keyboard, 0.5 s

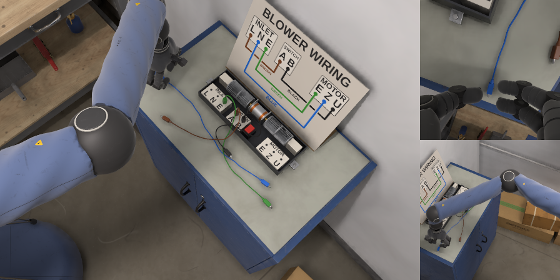R -142 1129 664, 1 100 6, -51 6 -86, 21, tips 0 -22 159, 15 21 160, -15 21 160. Base. Camera 1184, 0 93 36, 100 0 0

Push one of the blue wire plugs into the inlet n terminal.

> a2 f26 w1 k2 e2 j1
